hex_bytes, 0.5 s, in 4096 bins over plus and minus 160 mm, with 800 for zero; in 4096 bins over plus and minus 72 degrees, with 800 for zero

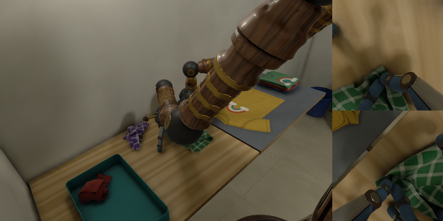R 88 729 994, 0 100 0, -76 0 -65, 0, tips 0 -2 180, 115 0 177, 5 14 180, -123 0 175. L -45 760 876, 0 100 0, -92 0 38, 0, tips 0 -4 174, 117 0 176, 0 -21 174, -124 0 174. Base. Camera 778, -4 57 82, 100 8 0

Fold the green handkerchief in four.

800800800800800800FFF8008008008008008008008008008008008007FA8007A2800800800FF9800800800800800800800800800800800800800800800
